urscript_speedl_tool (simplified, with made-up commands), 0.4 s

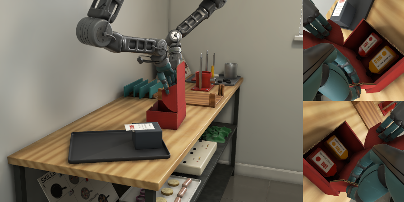R 78 410 1742, 26 94 -24, 21 19 96, 3, tips 17 40 121, 21 55 123, 4 60 124, -12 63 121. L 135 409 1961, 33 94 9, 26 -18 95, 7, tips 16 -38 122, 21 -58 123, 4 -63 124, -13 -67 121. Base. Camera 589, 0 25 97, 100 -1 0

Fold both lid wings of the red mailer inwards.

right: speedl(in_tool([0.005, 0.015, -0.006, 0.10, 0.07, 0.37]), a=5)
right: rq_move(232)
right: set_thumb([-0.002, -0.033, 0.013])
right: set_index([0.001, 0.016, 0.007])
right: set_middle([0.000, 0.005, 0.004])
right: set_ring([-0.001, 0.007, 0.002])
left: speedl(in_tool([0.005, -0.017, -0.004, -0.09, 0.08, -0.38]), a=5)
left: rq_move(232)
left: set_thumb([-0.002, 0.018, 0.008])
left: set_index([0.000, -0.003, 0.003])
left: set_middle([0.000, -0.001, 0.002])
left: set_ring([0.000, 0.000, 0.000])
set_base([0.000, 0.000, 0.000])
